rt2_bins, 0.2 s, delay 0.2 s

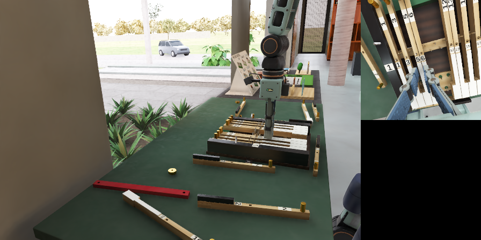R 352 -9 63, 1 0 -100, 0 -100 0, 15. Base. Camera 243 867 405, 42 -85 -32, -90 -43 -5

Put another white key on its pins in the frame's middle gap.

0 122 105 139 128 128 109 202 128 128 128
